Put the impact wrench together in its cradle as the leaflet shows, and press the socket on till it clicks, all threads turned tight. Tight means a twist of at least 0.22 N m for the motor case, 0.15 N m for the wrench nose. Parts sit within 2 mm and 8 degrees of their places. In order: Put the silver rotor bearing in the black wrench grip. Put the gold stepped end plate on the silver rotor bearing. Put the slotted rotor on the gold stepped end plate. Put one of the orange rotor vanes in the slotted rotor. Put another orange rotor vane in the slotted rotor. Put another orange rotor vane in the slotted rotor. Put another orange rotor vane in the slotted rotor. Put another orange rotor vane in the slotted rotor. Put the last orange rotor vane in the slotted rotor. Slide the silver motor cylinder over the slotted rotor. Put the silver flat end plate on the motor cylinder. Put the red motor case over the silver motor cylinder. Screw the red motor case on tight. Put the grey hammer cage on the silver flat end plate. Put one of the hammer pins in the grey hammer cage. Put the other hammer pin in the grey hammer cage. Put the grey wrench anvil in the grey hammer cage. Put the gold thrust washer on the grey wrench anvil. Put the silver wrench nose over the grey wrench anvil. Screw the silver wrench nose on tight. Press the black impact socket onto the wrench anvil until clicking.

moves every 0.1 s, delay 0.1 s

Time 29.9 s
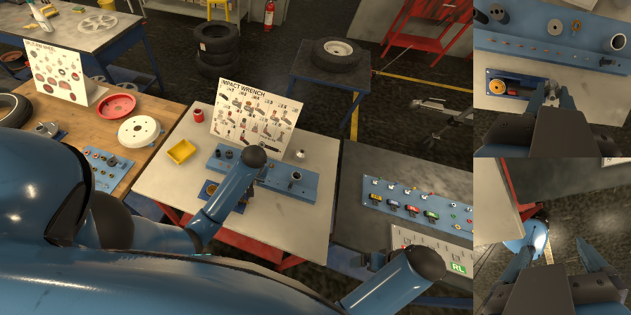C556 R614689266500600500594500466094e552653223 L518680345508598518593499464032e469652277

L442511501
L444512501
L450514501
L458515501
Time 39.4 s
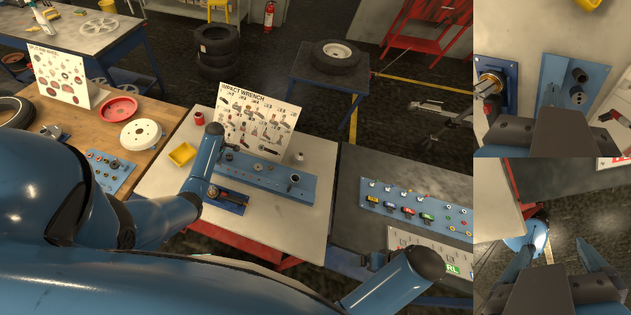C556 R614689265500600500594500466094e552653223 L483706381500600500535500594002e468645303

L496490487
L493487477
L490486468
L487485460
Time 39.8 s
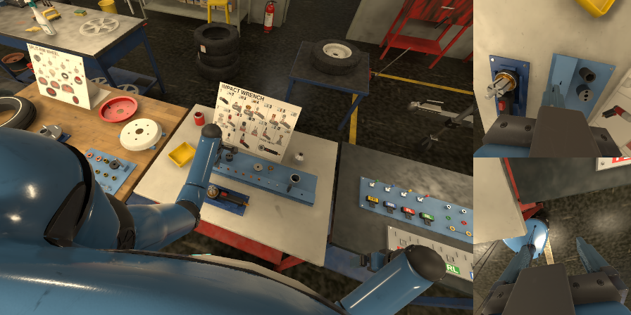C556 R614689265500600500594500466094e552653223 L480701373500600501535500594002e466647297

L485485455
L486487457499500500500
L489491464
L492495474
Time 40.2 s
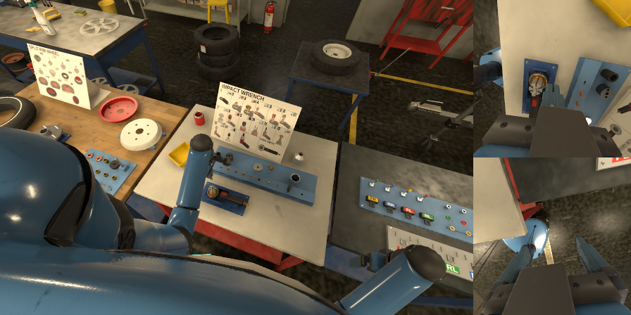C556 R614689266500600500594500466094e552653223 L473694355500600501535499594002e462652280

L495499484
L498502493
L501505499500500500500
L501505501
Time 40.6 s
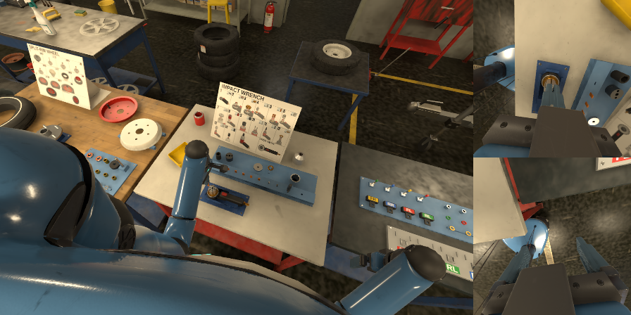C556 R614689266500600500594500466094e552653223 L471693348500600500535500594002e461653272

L501504500
hold
hold
hold
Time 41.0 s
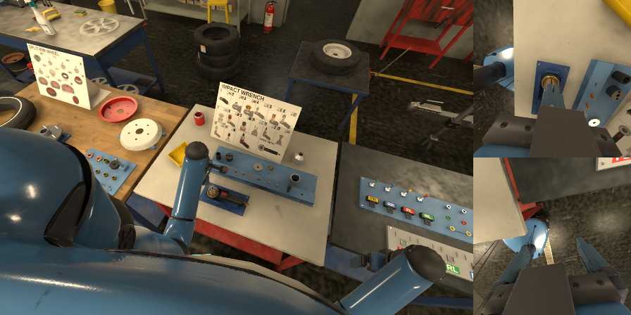C556 R614689266500600500594500466094e552653223 L471694348500600500535500594002e461653271

L502501501
L504502500
L505503499
L504504499
L502504500
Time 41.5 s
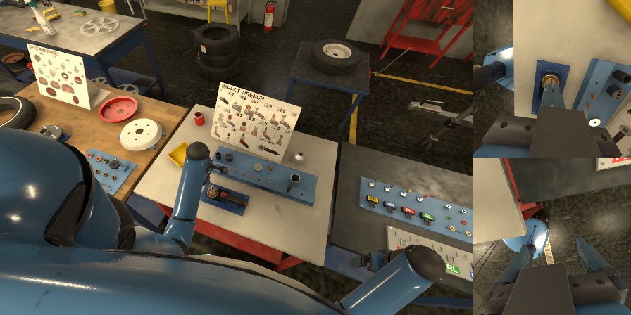C556 R614689266500600500594500466094e552653223 L472695348500600500535500594002e461653271

L502504501
L501503501
L501502501
hold
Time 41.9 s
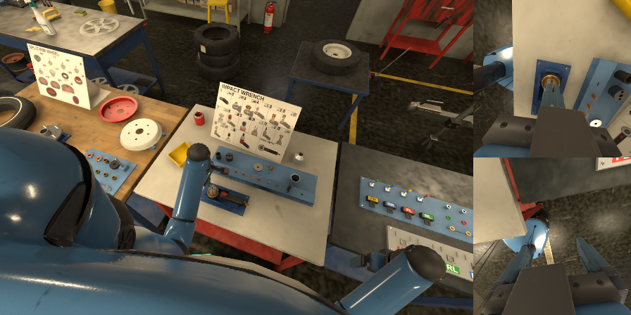C556 R614689266500600500594500466094e552653223 L472696348500600500535500594002e461653271

hold
L502508500
L502514500
L501514501
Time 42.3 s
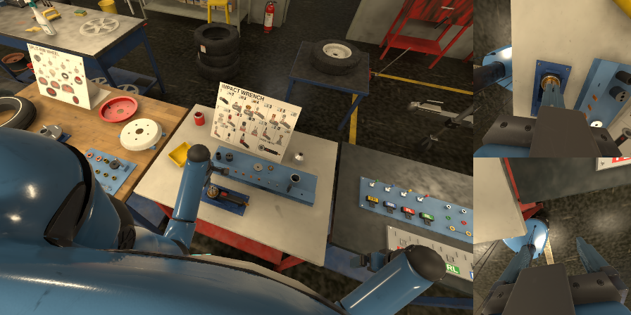C556 R614689266500600500594500466094e552653223 L472699348500600500535500594002e460653270

L501510501500501500510
L501506500500501500507
hold
hold
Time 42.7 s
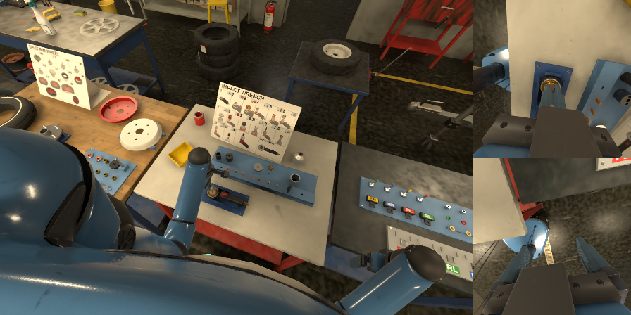C556 R614689266500600500594500466094e552653223 L472702348500600500536500593011e460653270

hold
hold
hold
hold
L502489501
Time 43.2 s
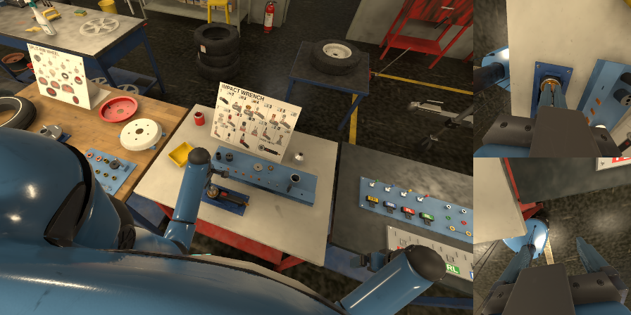C556 R614689266500600500594500466094e552653223 L472702348500600500536500593008e460653270

L502478502499500500510
L506480507
L510488513
L516496522500500501500
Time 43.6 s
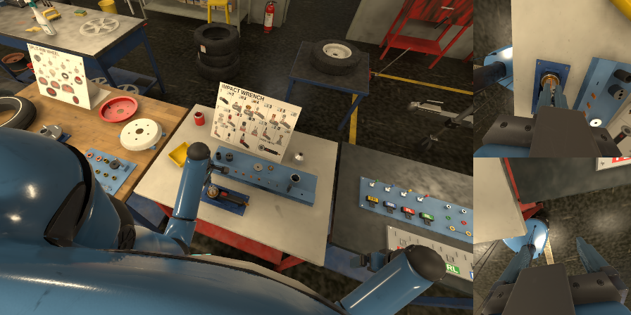C556 R614689266500600500594500466094e552653223 L473695349501600500536500593017e461653273

L521503531
L526509538
L529514542
L527518540
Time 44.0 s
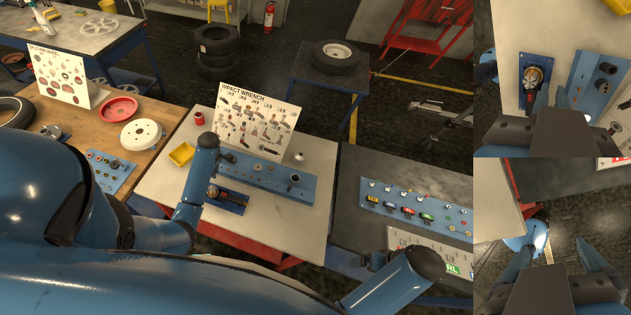C556 R614689266500600500594500466094e552653223 L481696361500600500536501593018e465651286

L523519534
L517518524
L512515516
L506511508
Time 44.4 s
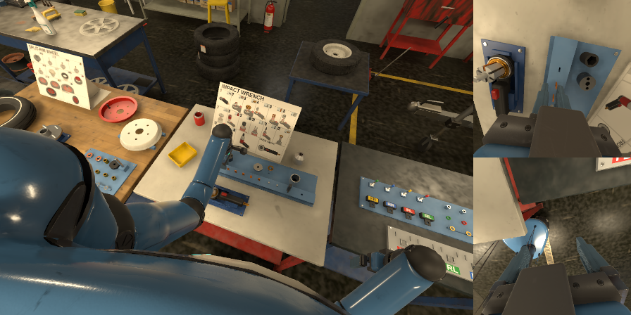C556 R614689265500600500594500466094e552653223 L491704376499600499536501593018e470645301

L502508503
L501505501
L501503501
hold
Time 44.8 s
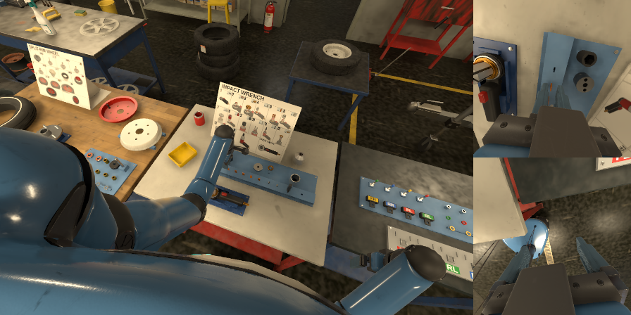C556 R614689266500600500594500466094e552653223 L492707378500600500536500593018e471645302

L501502501
hold
hold
hold
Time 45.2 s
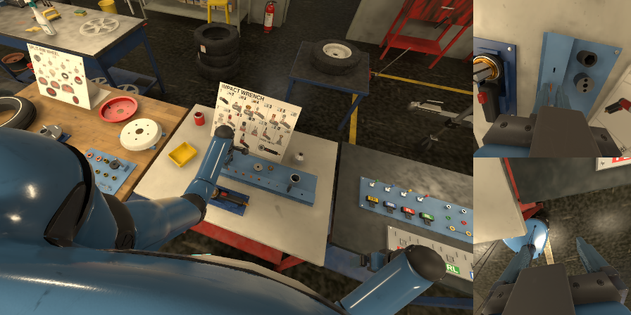C556 R614689266500600500594500466094e552653223 L492707378500600500536500593018e471645302

L501511500500499500500
L501519500
L501514500
hold
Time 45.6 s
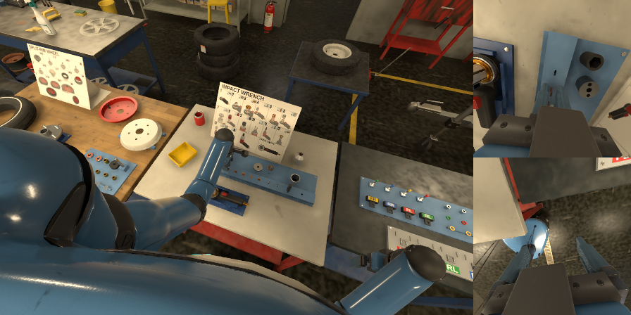C556 R614689266500600500594500466094e552653223 L492712378500600500535500594018e471645302

hold
L502501501500500500483
hold
hold
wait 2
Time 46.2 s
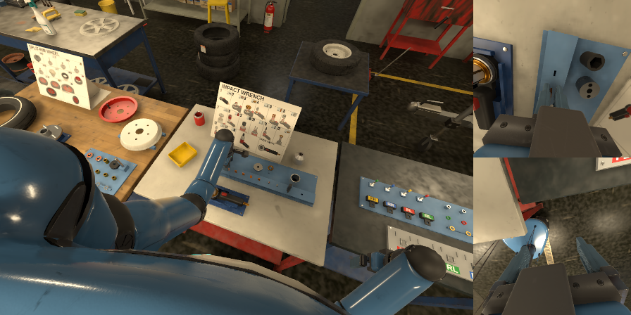C556 R614689266500600500594500466094e552653223 L492712378500600500535500594005e471645302

hold
hold
hold
L501491500
L500480499500499500500
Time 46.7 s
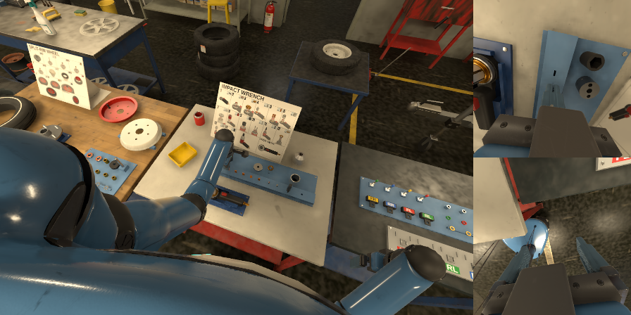C556 R614689266500600500594500466094e552653223 L492712378500600500535500594002e471645302

L497473494500494500500
L493471486499487500500
L487469475499479500500
L481469465500471501500
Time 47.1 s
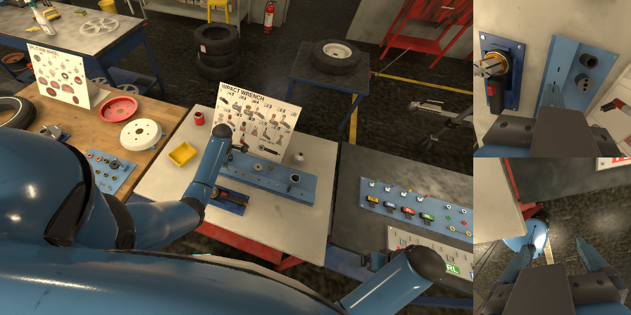C556 R614689265500600500594500466094e552653223 L490701374501600500525500597002e469647298

L476473455499463501500
L474479450499458500500
L476490453499460500500
L480500460499466501500
